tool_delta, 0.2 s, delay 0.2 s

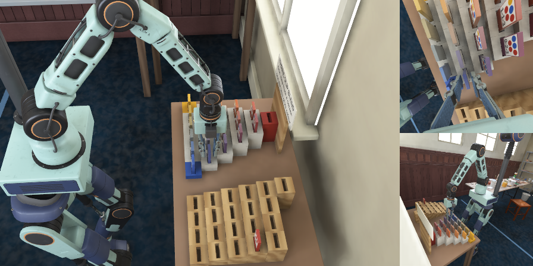R 35 1074 802, 1 100 0, 100 -1 6, 26. Base. Camera 1153, 0 78 63, 100 0 0

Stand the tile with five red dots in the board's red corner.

R491503455498501512500 B500500500
